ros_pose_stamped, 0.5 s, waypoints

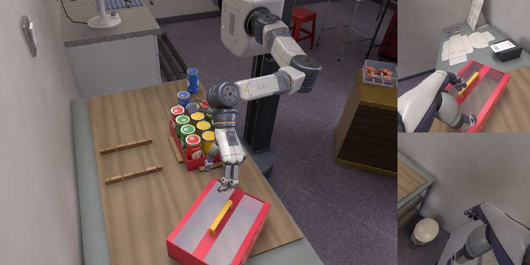R 480 -288 1133, 0 0 -100, 100 0 0, 96, tips 15 -12 123, 21 106 124, 4 106 125, -13 107 122, -28 104 102. L 506 751 1004, 34 5 -94, 17 -99 0, 63, tips 15 -8 125, 24 -86 126, 6 -86 126, -10 -40 66, -22 -39 59. Camera 736 1254 1649, -26 -71 -66, -94 34 0
right_pose: {position: {x: 0.4801, y: -0.2878, z: 1.1330}, orientation: {x: 0.707, y: 0.707, z: 0.000, w: 0.000}}
right_gripper: {position: 0.0960}
right_thumb: {thumb_x: 0.0149, thumb_y: -0.0120, thumb_z: 0.1231}
right_index: {index_x: 0.0211, index_y: 0.1056, index_z: 0.1242}
right_middle: {middle_x: 0.0039, middle_y: 0.1063, middle_z: 0.1253}
right_ring: {ring_x: -0.0125, ring_y: 0.1067, ring_z: 0.1216}
right_little: {little_x: -0.0281, little_y: 0.1044, little_z: 0.1022}
left_pose: {position: {x: 0.5061, y: 0.7515, z: 1.0037}, orientation: {x: -0.981, y: -0.082, z: -0.174, w: 0.013}}
left_gripper: {position: 0.0632}
left_thumb: {thumb_x: 0.0151, thumb_y: -0.0078, thumb_z: 0.1246}
left_index: {index_x: 0.0238, index_y: -0.0863, index_z: 0.1256}
left_middle: {middle_x: 0.0063, middle_y: -0.0858, middle_z: 0.1255}
left_ring: {ring_x: -0.0098, ring_y: -0.0400, ring_z: 0.0658}
left_little: {little_x: -0.0215, little_y: -0.0390, little_z: 0.0592}

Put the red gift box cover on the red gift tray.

right_pose: {position: {x: 0.4798, y: -0.2879, z: 1.1332}, orientation: {x: 0.707, y: 0.707, z: 0.000, w: 0.000}}
left_pose: {position: {x: 0.5083, y: 0.8162, z: 0.9897}, orientation: {x: -0.937, y: -0.287, z: -0.193, w: 0.059}}
left_gripper: {position: 0.0630}
left_thumb: {thumb_x: 0.0151, thumb_y: -0.0076, thumb_z: 0.1246}
left_index: {index_x: 0.0237, index_y: -0.0863, index_z: 0.1255}
left_middle: {middle_x: 0.0063, middle_y: -0.0864, middle_z: 0.1255}
left_little: {little_x: -0.0213, little_y: -0.0390, little_z: 0.0592}
